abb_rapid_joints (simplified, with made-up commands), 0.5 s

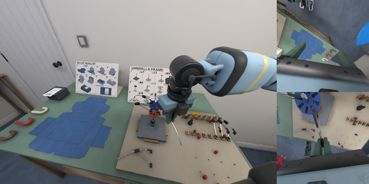R joints 134 48 -96 124 -73 90 69, 391 -192 1047, 0 0 -100, 10 -99 0, 8. L joints 24 129 22 87 130 -108 12, 370 467 1291, 0 0 -100, 0 100 0, 110. Torso joints 430. Base. Head -12 36. Camera 187 -18 1356, 79 -17 -59, -21 -98 0
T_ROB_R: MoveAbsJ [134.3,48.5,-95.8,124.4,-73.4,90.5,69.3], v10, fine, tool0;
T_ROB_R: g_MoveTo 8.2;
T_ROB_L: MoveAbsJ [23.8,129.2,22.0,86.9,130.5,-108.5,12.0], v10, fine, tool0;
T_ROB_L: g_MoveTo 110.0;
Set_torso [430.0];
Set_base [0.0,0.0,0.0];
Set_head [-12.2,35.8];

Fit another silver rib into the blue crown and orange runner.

T_ROB_R: MoveAbsJ [135.3,38.2,-98.3,118.6,-72.8,86.5,100.5], v150, fine, tool0;
T_ROB_R: g_MoveTo 0.0;
T_ROB_L: MoveAbsJ [23.8,129.2,22.0,87.0,130.5,-108.5,12.0], v10, fine, tool0;
Set_base [-0.1,0.1,0.0];
